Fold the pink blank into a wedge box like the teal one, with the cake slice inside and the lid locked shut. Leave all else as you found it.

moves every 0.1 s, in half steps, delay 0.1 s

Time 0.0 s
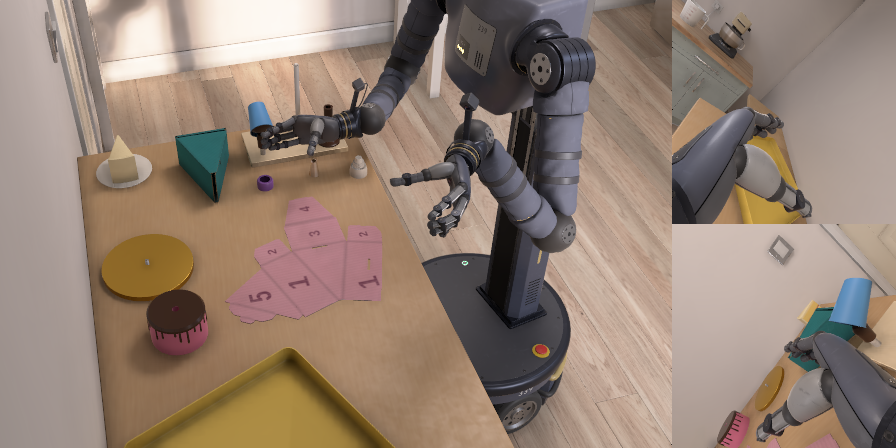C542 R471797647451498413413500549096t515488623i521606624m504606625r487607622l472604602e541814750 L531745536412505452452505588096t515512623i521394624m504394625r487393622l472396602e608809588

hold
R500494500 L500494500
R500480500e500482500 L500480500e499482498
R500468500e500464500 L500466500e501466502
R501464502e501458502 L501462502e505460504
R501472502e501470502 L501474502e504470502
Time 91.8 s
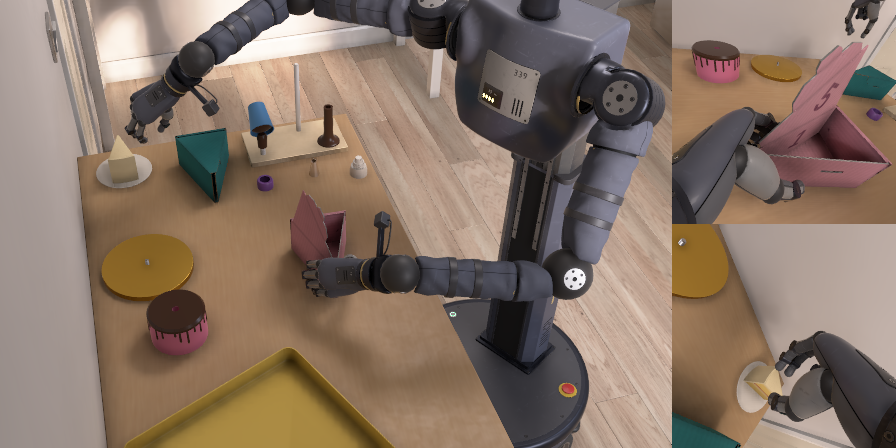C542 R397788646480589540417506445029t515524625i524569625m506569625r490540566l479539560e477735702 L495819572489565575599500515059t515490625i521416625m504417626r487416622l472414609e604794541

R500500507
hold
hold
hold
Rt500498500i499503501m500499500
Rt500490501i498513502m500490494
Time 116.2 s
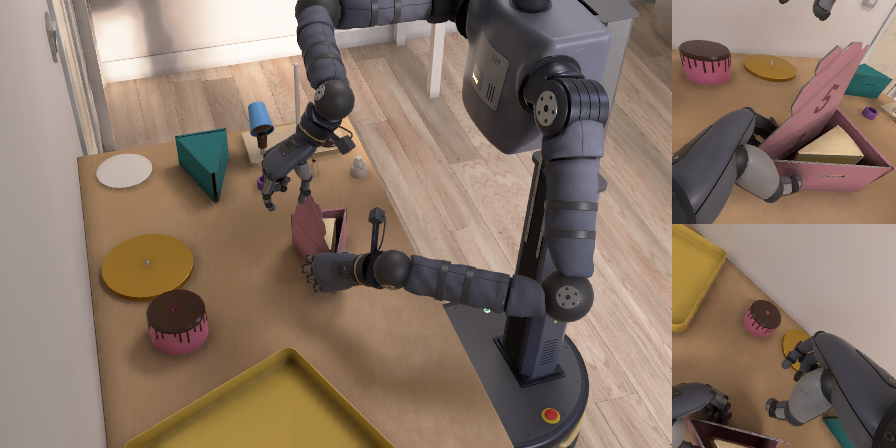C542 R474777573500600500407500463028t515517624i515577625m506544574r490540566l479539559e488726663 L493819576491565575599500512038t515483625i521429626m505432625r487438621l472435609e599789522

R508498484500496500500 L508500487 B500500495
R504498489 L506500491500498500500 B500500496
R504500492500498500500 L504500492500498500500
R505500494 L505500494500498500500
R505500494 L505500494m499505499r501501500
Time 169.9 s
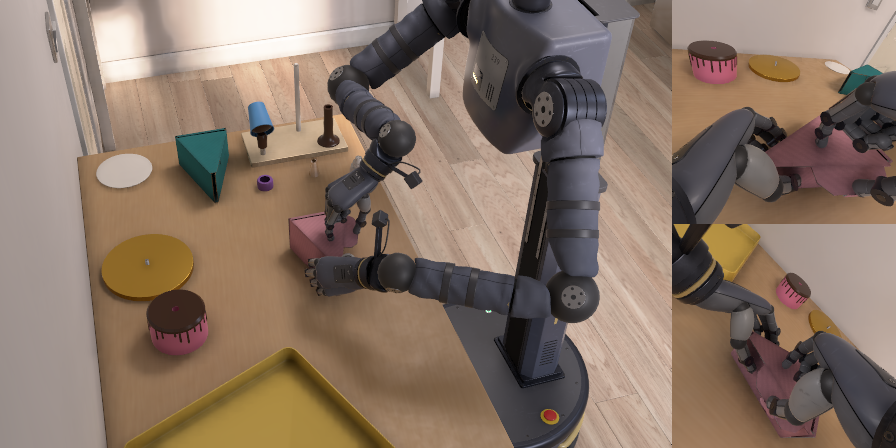C542 R502808585489599495412488455026t515520624i514578626m506543574r490540566l478539559e504778675 L494819573490565575599500514036t514482624i521429625m504433626r487439621l472435609e601787520

R502508503488500521500t501517497i502482497m500500497r500500497l501500498
R502508503488500521500t500498500i500499500m499500500r500501500l501500501
R500510503490500517500t499491501m500500502r500500501
R497510502494500515500t499488502i499508501 Lm500506497r501501499
R497506502496500508500t499492501
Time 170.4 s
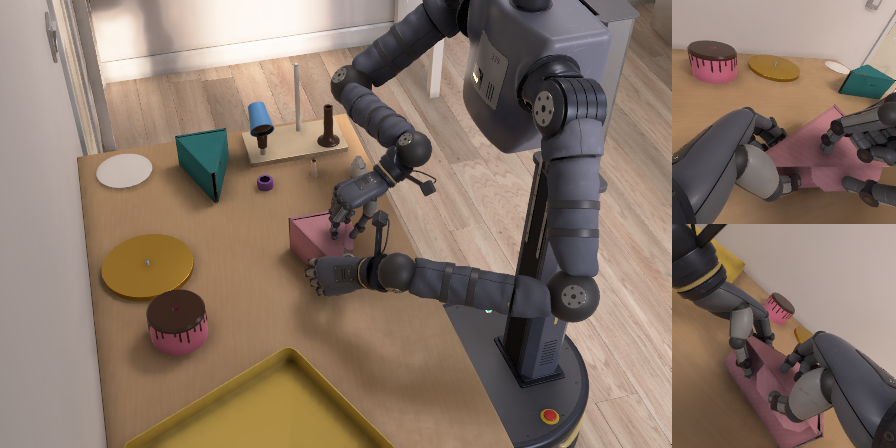C542 R502809586469594484416465457019t516523624i515571625m506543574r490540566l479539559e506781679 L494819573490565575599500514036t514482624i521429625m504433626r487439621l472435609e601787521

hold
hold
R500500500500500500500t499500500i500499500
hold
R497500500500500503500t499501500
R496500501t499502500i500499500
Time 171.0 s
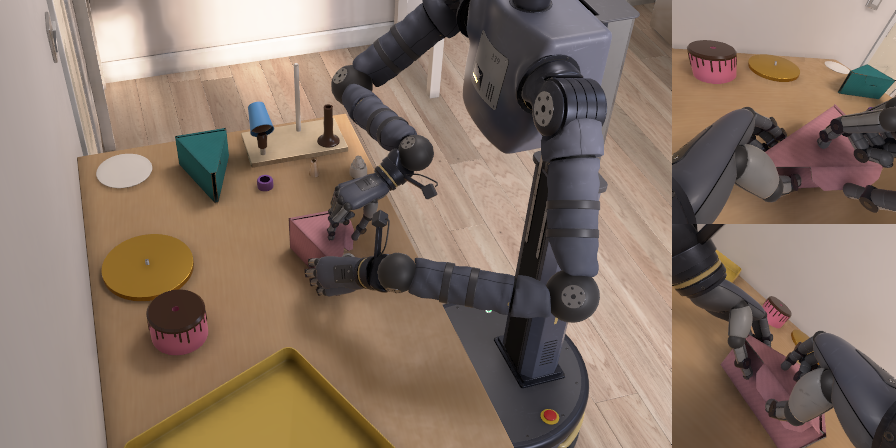C542 R501810586466592482418461458028t515516625i515575625m507543574r490540566l479539560e507781680 L494819573490565575599500514036t514482624i521429625m504433625r488439620l472435609e601787521

R494500499498500501500t500503499
R493500500498500501500t500504499
hold
Rt500505499
Rt500506500
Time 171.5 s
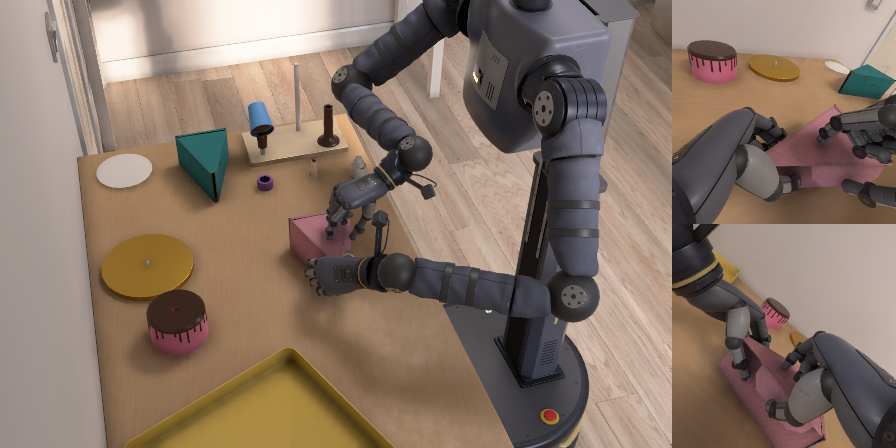C542 R500810586464592482418460458028t515516624i515574625m507543574r490540566l479539560e506781680 L494819573490565575599500514036t514482624i521429625m504433625r488439620l472435609e601787521

Ri500499500
Rt500507500
Rt500507499
Rt500507499
hold
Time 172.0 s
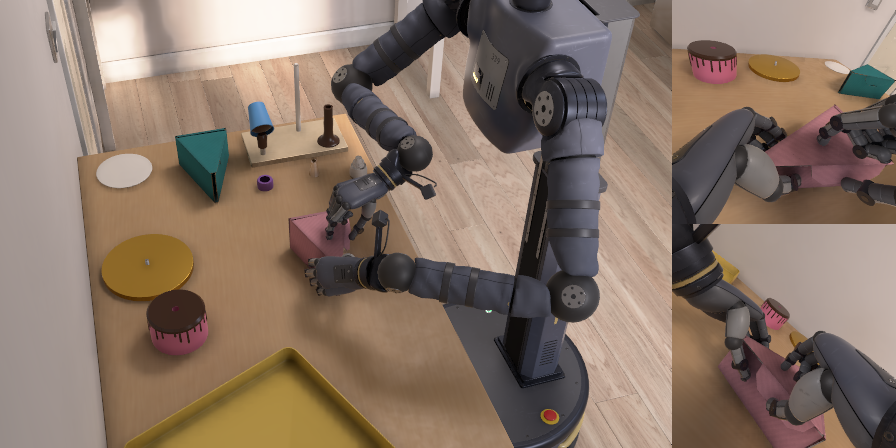C542 R500810586464591482419460458026t515518625i515574625m507543574r490540566l479539560e506781680 L494819573490565575599500514036t514481624i521429625m504433625r488439620l472435609e601787521

hold
R498504501498500504500
R498504501496500508500e498500501
R498504501498500507500
Rt500502500
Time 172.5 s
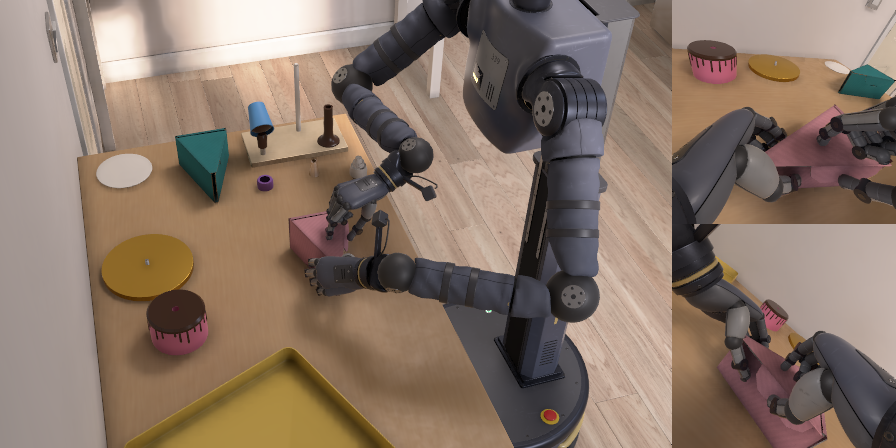C542 R500810586461590480420457459022t515522624i515574625m507543574r490540566l479539560e506781681 L494819573490565575599500514036t514482624i521429625m504433625r488439620l472435609e601787521

hold
hold
Rt499501500
R498498501
hold
Rt499500500
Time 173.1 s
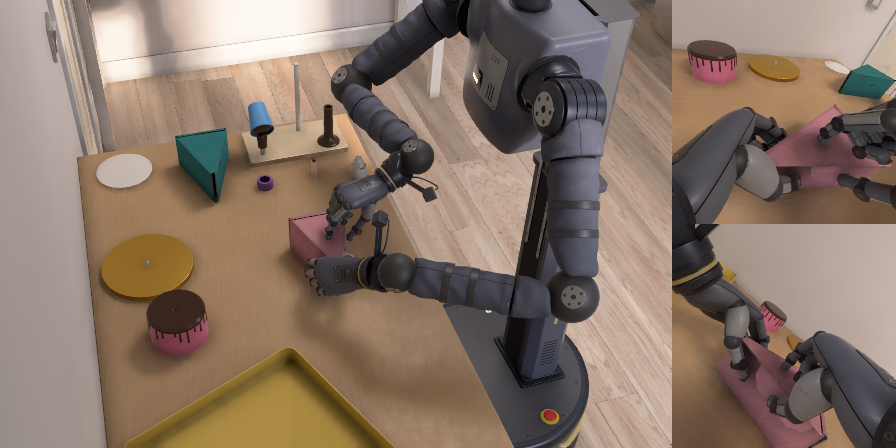C542 R500810586460590480420455459022t515521624i515574625m507543574r490540566l479539560e506781681 L494819573490565575599500514036t514482624i521429625m504433625r488439620l472435609e601787520

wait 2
R499500498
R497498500t499500499
R496498501
R496500501
R496502501t499500500
R496502501
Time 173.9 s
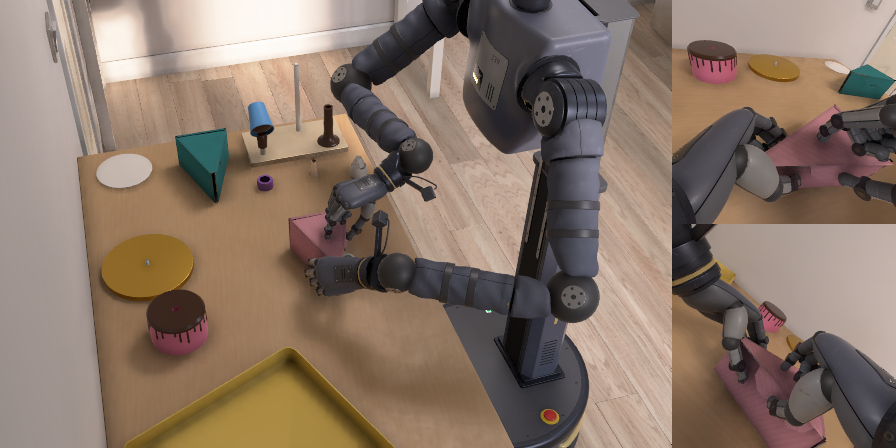C542 R499810586460590480420456459024t515520624i515573625m507543574r490540566l479539560e506781681 L494819573490565575599500514036t514482624i521429625m504433625r488439620l472435609e601787520

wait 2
Rt499501500 Lt501481496i499515496m501505498r500500501
hold
R498500501498500501500t498502501
R500504503496500505500
R501510504496500508500
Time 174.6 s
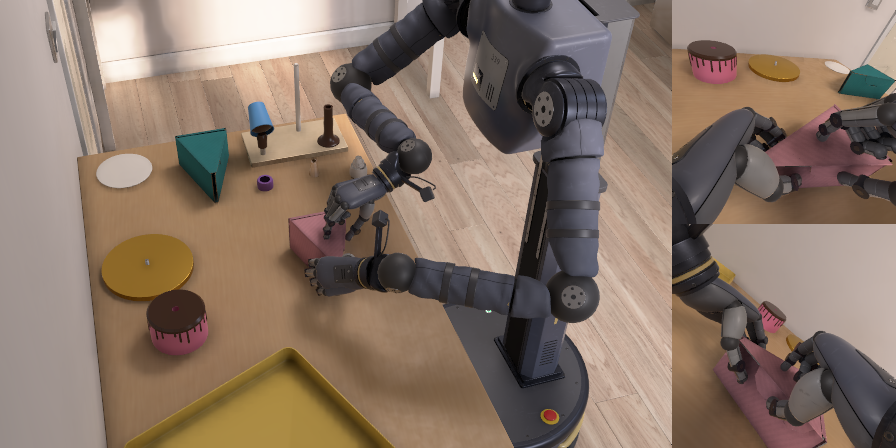C542 R499810586460589480420455459024t515519624i515573625m507543574r490540566l479539560e506781681 L494819573490565575599500514036t515481624i520429625m504433625r488439621l472435609e601787520

R501512504496500511500
R500510503494500512500
R497508502494500509500t499501499
R494508502498500507500
R491506502
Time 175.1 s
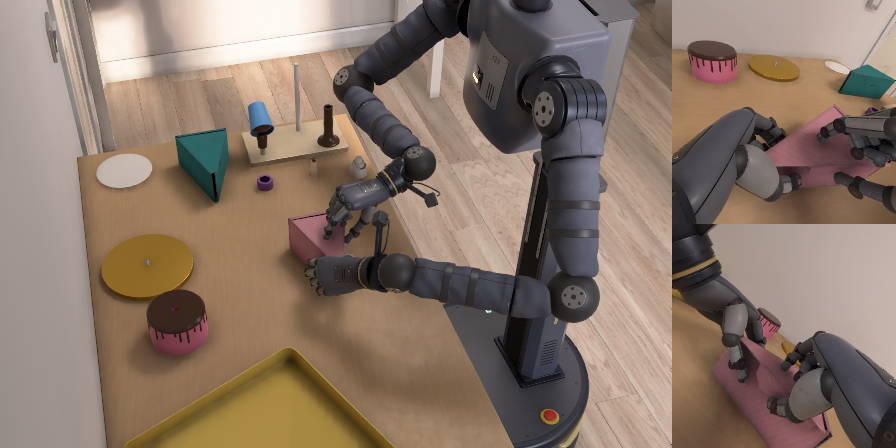C542 R499812587452584475425446462024t515520625i515574626m507543574r490540566l479539560e507783683 L494819573490565575599500514036t515481624i520429625m504433625r488439621l472435609e601787521

R491506502
R491506502500502500500
hold
R494504502500500500500t499503500
hold
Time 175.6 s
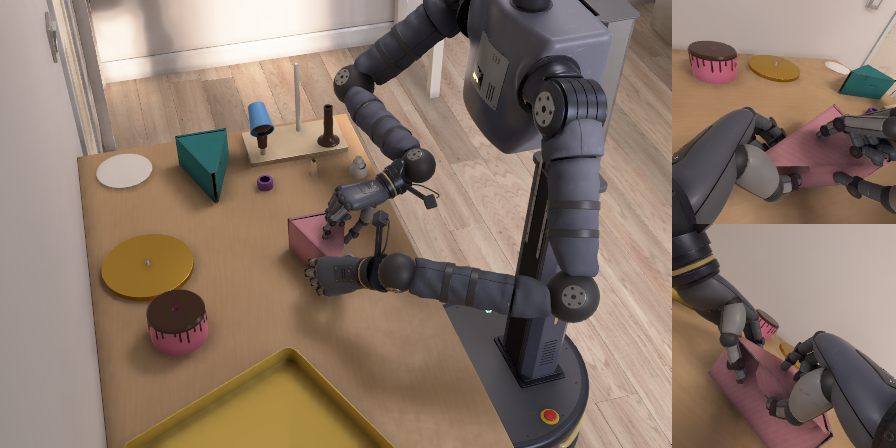C542 R498812587450583475426444463025t515519624i515574625m507543574r490540566l479539560e508783683 L494819573489565575599500514036t515481624i520429625m504433625r488439621l472435609e601787521

R500500500
hold
Rt498503500 Lt499481496m500505499r500501499
hold
hold
R500500500t499504499
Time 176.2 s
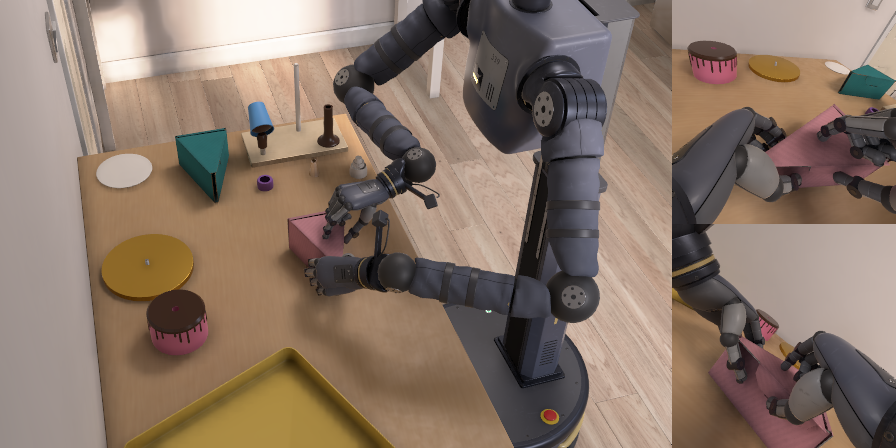C542 R498812587450583475426444462024t515520624i515574626m507543574r490540566l479539560e508783683 L494819573489565575599500514036t515481624i520429625m504433625r488439621l472435609e601787521

hold
Ri500498499
hold
hold
Ri500499500
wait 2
Rt498500500i500502501 Lt499484497i500513497m500504499r500501500
Rt498490500i500512500 Lt499493499i500505499m500502500
Rt498487500i500515500 Lt500501500i500499500m500499500r500499500
Rt499488500i500510500 Lt500502500i500498500m500498500r500498500l500498500
Rt501495500i500503500 Lt500503500i500497500m500496500r500496500l500496500
Ri500499500 Lt500504500i500497500m500496500r500495500l500495500
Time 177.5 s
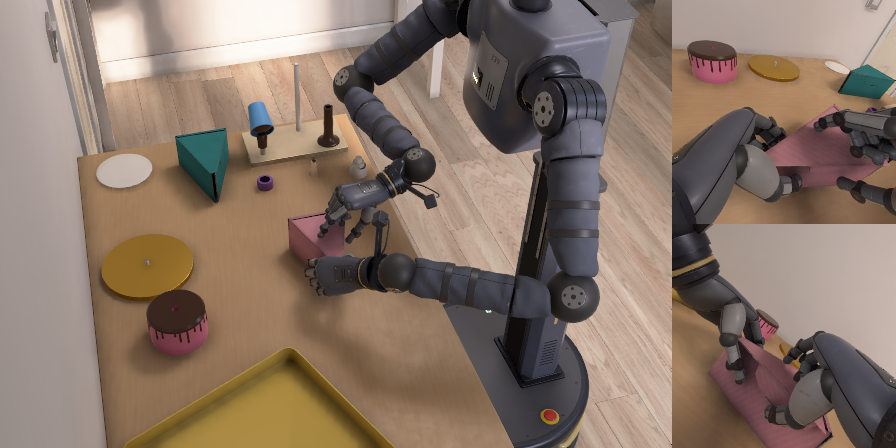C542 R498812587450583475426444462042t513508624i515587625m507543574r490540566l479539560e508783683 L494819573490565575599500514039t515483625i520427625m504432625r488438621l472435609e601787520

Lt500508500i500490500m500488500r500485501l500484500
Rt501501500 Lt500514500i500483500m500481500r500477501l500479500
Lm500482500r500481501l500481499
Lr500485500l501491498
Ll500495498
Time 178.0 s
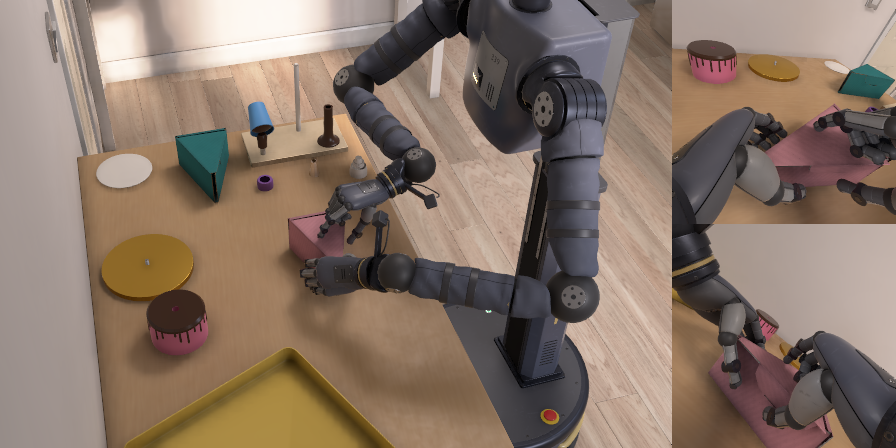C542 R498812587450583475426444462043t515507624i515587625m507543574r490540566l479539560e508783683 L494819573490565575599500513071t515497625i520410626m504412625r488415622l472411609e601787520

Ll500497499
Li501499500l500499500
R503492500 Ll500499500
R507482502
R506464508500500497500
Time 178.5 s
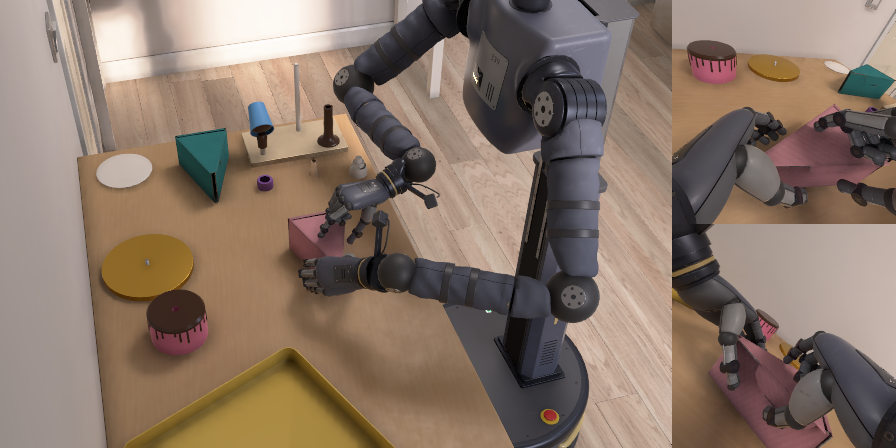C542 R498811587450583475426444462043t515507624i515587625m507543574r490540566l479539560e508783683 L494819573490565575599500513077t515499625i521408625m504408625r488407622l472406608e601787520

R502450519501500494500
R494436529500500493500e478474521 L504492489
R489426538500500490500e473468528 L509482476
R488424541499500488500e476468528 L510476467
R492426539499500488500e479470526 L511474464
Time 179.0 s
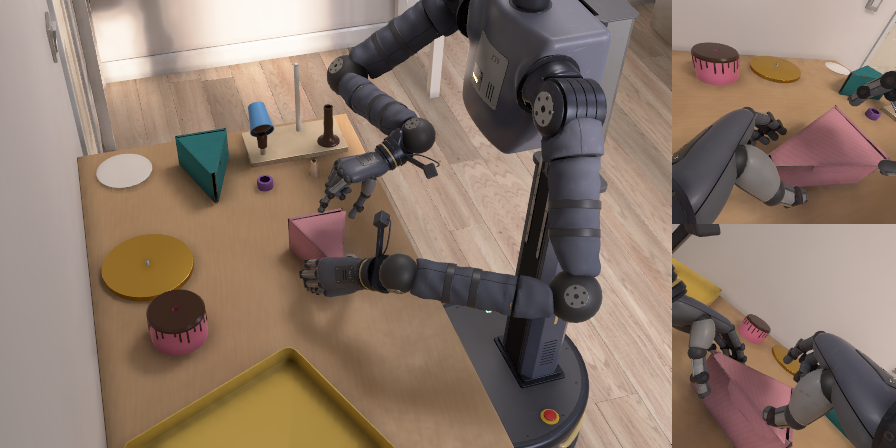C542 R498796593455586475423449462043t515507624i515587625m507543574r490540566l479539560e503778687 L495817571490565575599500514077t515499625i521408625m504408625r488407622l472406607e602786519

R491436532501500492500e482472519 L513464460
R492450526502500493500e487476512 L514450459
R495470516501502494500e492486506 L514438459
L514430459
L513426460
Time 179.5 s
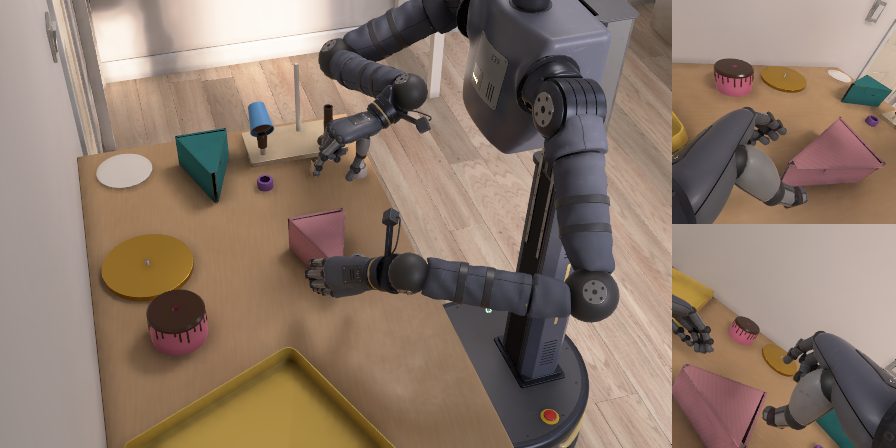C542 R497781601463589475419455463043t515507624i515587625m507543574r490540566l479539560e499771692 L499805560490565575599500514077t515499625i521408625m504408625r488407622l472406607e606777512

L511428462
L510438467
L508452474
L504472485
hold
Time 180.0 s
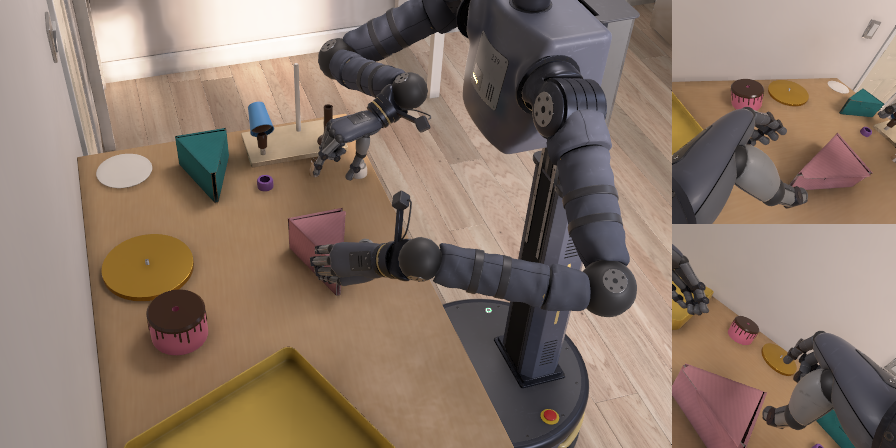C542 R496781601463589475419455463043t515507624i515587625m507543574r490540566l479539560e499771692 L501787550490565575599500514077t515499625i521408625m504408625r488407622l472406607e609766505

hold
hold
hold
hold
hold
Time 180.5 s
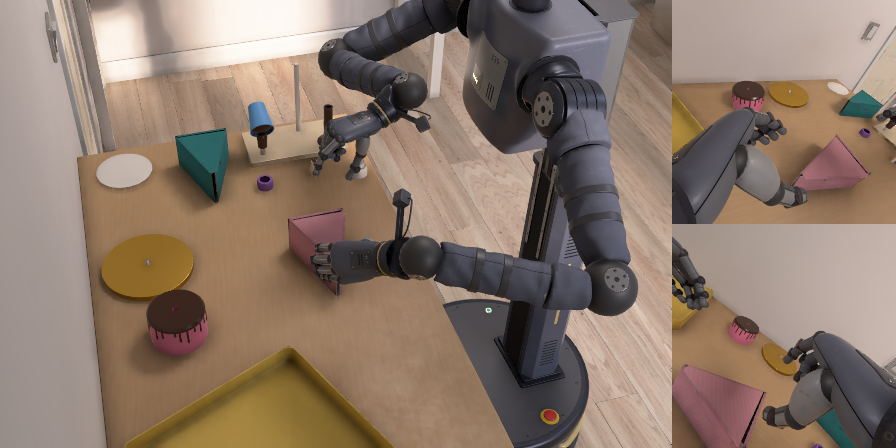C542 R496781601463589475419455463043t515507624i515587625m507543574r490540566l479539560e499771692 L501786550490565575599500513077t515499625i521408625m504408625r488407622l472406607e609766505

hold
hold
hold
hold
hold
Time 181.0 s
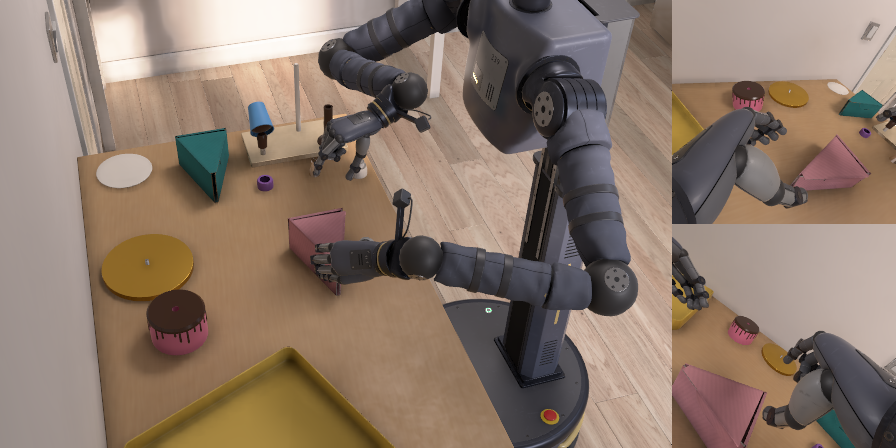C542 R496781601463589475419455463043t515507624i515587625m507543574r490540566l479539560e499771692 L501786550490565575599500513077t515499625i521408625m504408625r488407622l472406607e609766505

done
